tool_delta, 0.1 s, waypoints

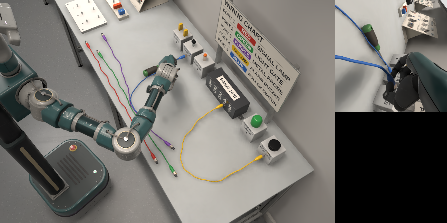R 31 1187 926, 51 81 29, -50 1 86, 3, tips 19 34 106, 19 58 108, 7 45 62, -10 43 56, -22 42 51. Base. Camera 1300, 0 86 52, 100 0 0

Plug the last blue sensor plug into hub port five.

R500500499499499500498t501508496i501492496m500500501r500500500l500500500 B493422499
